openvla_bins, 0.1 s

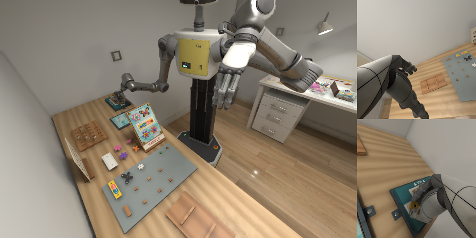R -483 -147 1266, 4 79 61, -95 -16 27, 17, tips 16 33 134, 25 67 136, 7 67 135, -11 47 60. L 145 -78 468, 4 78 63, 53 -55 64, 104, tips 9 10 133, 25 -112 135, 7 -113 135, -11 -113 131. Base. Camera 712, -4 -78 -63

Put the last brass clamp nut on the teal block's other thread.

128 128 128 130 160 153 5 128 128 128 128 128 128 128 128 128 128 128 128 128 128 128 128 128 128 255 128 128 128 128 128 128 128 128 128 128 128 128 128 128 128
